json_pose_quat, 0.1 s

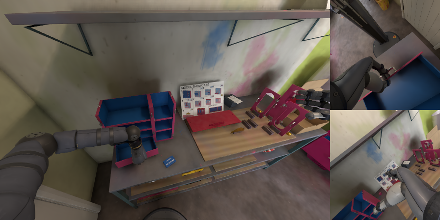R 367 -367 1386, 52 78 -33, 82 -57 -4, 96, tips 15 -12 123, 21 106 124, 4 106 125, -13 107 122, -28 104 102. L 424 172 909, 40 11 -91, 87 28 41, 2, tips 16 -34 124, 23 -51 124, 8 -51 124, -10 -43 56, -22 -42 51. Base. Camera 134 2 1569, 73 2 -68, 3 -100 0
{"right": {"position": [0.367, -0.367, 1.386], "rotation": [0.283, -0.727, -0.369, -0.504], "gripper": 0.096, "thumb": [0.015, -0.012, 0.123], "index": [0.021, 0.106, 0.124], "middle": [0.004, 0.106, 0.125], "ring": [-0.013, 0.107, 0.122], "little": [-0.028, 0.104, 0.102]}, "left": {"position": [0.424, 0.172, 0.909], "rotation": [0.131, 0.576, 0.789, 0.166], "gripper": 0.002, "thumb": [0.016, -0.034, 0.124], "index": [0.023, -0.051, 0.124], "middle": [0.008, -0.051, 0.124], "ring": [-0.010, -0.043, 0.056], "little": [-0.022, -0.042, 0.051]}, "base": [0.000, 0.000, 0.000]}

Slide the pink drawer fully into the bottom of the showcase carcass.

{"right": {"position": [0.366, -0.367, 1.386]}, "left": {"position": [0.430, 0.179, 0.911], "rotation": [0.136, 0.593, 0.776, 0.168], "gripper": 0.000, "thumb": [0.016, -0.054, 0.116], "index": [0.022, -0.045, 0.122], "middle": [0.004, -0.038, 0.116], "little": [-0.021, -0.042, 0.051]}, "base": [0.000, 0.000, 0.001]}
